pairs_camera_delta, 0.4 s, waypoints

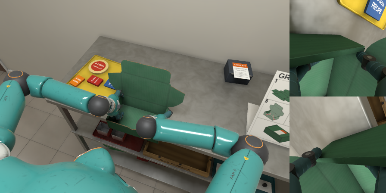R 79 111 829, 31 5 95, -66 73 17, 60, tips 0 -38 145, 12 41 147, -12 39 146. L -111 38 878, 19 2 98, 12 -99 0, 64, tips 0 42 146, 12 -37 146, -12 -39 146. Base. Camera 1633, 0 -62 -79

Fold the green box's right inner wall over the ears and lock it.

R: position x=+1 y=-10 z=-9 rotation rx=+4.6 ry=-1.8 rz=+4.9 grip=+2 thumb thumb_x=+0 thumb_y=-3 thumb_z=+0 index index_x=+0 index_y=-1 index_z=+0 middle middle_x=+0 middle_y=+0 middle_z=+0 | L: position x=+1 y=+1 z=-8 rotation rx=+0.5 ry=-2.7 rz=-0.2 grip=+2 thumb thumb_x=+0 thumb_y=+0 thumb_z=+0 index index_x=+0 index_y=-2 index_z=+0 middle middle_x=+0 middle_y=+0 middle_z=+0 | base forward=+0 left=+0 turn_left=+0.0
